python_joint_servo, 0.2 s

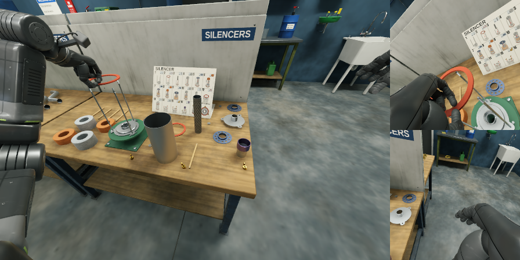R joints 107 51 -50 84 -107 94 -125, 591 -310 371, 15 40 -91, 94 -34 0, 96, tips 15 -12 123, 21 106 124, 4 106 125, -13 107 122, -28 104 102. L joints 87 55 -22 80 45 -100 15, 575 508 320, 14 5 -99, -94 -31 -14, 0, tips 18 -35 106, 19 -56 109, 7 -45 63, -10 -43 56, -21 -39 53. Torso joints 176. Base. Head 14 30. Camera 170 22 506, 74 20 -64, 23 -97 -4
right.servo_j([1.873, 0.899, -0.879, 1.473, -1.861, 1.648, -2.178])
right.gripper.move(0.096)
right.move_thumb(0.015, -0.012, 0.123)
right.move_index(0.021, 0.106, 0.124)
right.move_middle(0.004, 0.106, 0.125)
right.move_ring(-0.013, 0.107, 0.122)
right.move_little(-0.028, 0.104, 0.102)
left.servo_j([1.524, 0.952, -0.383, 1.397, 0.784, -1.754, 0.258])
left.gripper.move(0.000)
left.move_thumb(0.018, -0.035, 0.106)
left.move_index(0.019, -0.056, 0.109)
left.move_middle(0.007, -0.045, 0.063)
left.move_ring(-0.010, -0.043, 0.056)
left.move_little(-0.021, -0.039, 0.053)
torso.move(0.176)
base.move(0.000, 0.000, 0.000)
head.move(0.238, 0.525)

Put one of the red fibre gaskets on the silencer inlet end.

left.servo_j([1.546, 0.941, -0.396, 1.370, 0.780, -1.767, 0.247])
left.move_thumb(0.018, -0.044, 0.102)
left.move_index(0.021, -0.045, 0.102)
left.move_ring(-0.010, -0.043, 0.055)
left.move_little(-0.020, -0.039, 0.053)
